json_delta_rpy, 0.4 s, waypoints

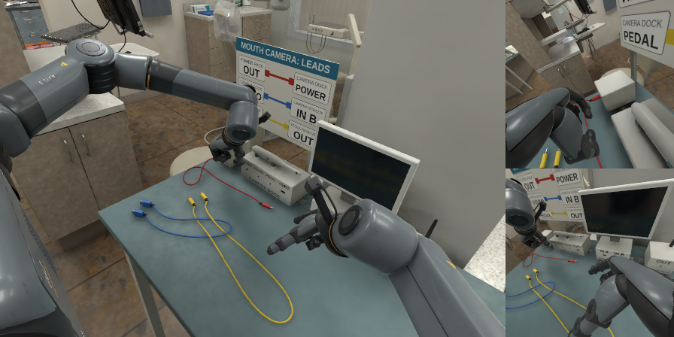R 483 -104 149, -33 60 -73, 94 18 -28, 71, tips 17 -13 122, 29 105 124, 6 44 75, -13 40 67. L 623 246 77, 24 -2 -97, 14 -99 5, 10, tips 17 -28 108, 26 -64 109, 6 -44 75, -13 -40 66. Base. Camera 161 -329 586, 56 58 -59, 74 -67 3

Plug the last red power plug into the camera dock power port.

{"right": {"position": {"x": -0.6, "y": 0.3, "z": 0.5}, "rotation": {"roll": 0.0, "pitch": -0.1, "yaw": 0.0}, "thumb": {"thumb_x": -0.1, "thumb_y": 0.3, "thumb_z": 0.1}, "index": {"index_x": 0.1, "index_y": 0.0, "index_z": 0.0}, "middle": {"middle_x": 0.0, "middle_y": -0.7, "middle_z": 0.5}, "ring": {"ring_x": 0.2, "ring_y": 0.0, "ring_z": -0.1}}, "left": {"position": {"x": -5.5, "y": -53.7, "z": 1.0}, "rotation": {"roll": -0.1, "pitch": -0.8, "yaw": -24.7}, "thumb": {"thumb_x": 0.1, "thumb_y": -0.1, "thumb_z": 0.0}, "index": {"index_x": 0.2, "index_y": 0.2, "index_z": -0.1}, "middle": {"middle_x": 0.0, "middle_y": -0.1, "middle_z": -0.1}, "ring": {"ring_x": -0.1, "ring_y": 0.0, "ring_z": -0.2}}}
